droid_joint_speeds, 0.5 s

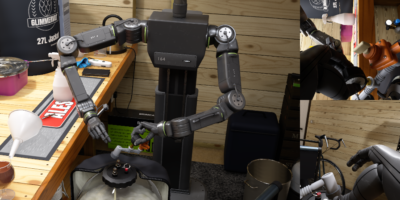R joints 70 65 -118 100 -96 -33 -160, 513 -220 909, 36 66 -66, 83 10 55, 58, tips 13 4 104, 20 74 105, 5 74 105, -8 34 55, -18 32 50. L joints 41 14 -56 74 107 -57 -125, 482 -110 902, 33 -69 -65, 71 63 -30, 14, tips 13 -26 103, 19 -52 105, 4 -52 105, -9 -36 47, -18 -35 43. Torso joints 779. Camera 1878 141 1762, -89 -13 -43, -16 99 3

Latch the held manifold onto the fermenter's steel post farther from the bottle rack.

[0.00, 0.00, 0.00, 0.00, 0.00, 0.00, 0.00, 0.28, 0.000, 0.000, 0.000, 0.000, 0.000, 0.000, 0.000, 0.000, 0.000, 0.000, 0.000, 0.000, 0.000, 0.000, 0.000, 0.46, -0.12, -0.32, -0.02, -0.26, -0.16, 0.87, 1.00, -0.002, 0.000, 0.000, 0.000, 0.000, 0.000, 0.000, 0.000, 0.000, 0.000, 0.000, 0.000, 0.000, 0.000, 0.000, 0.000]
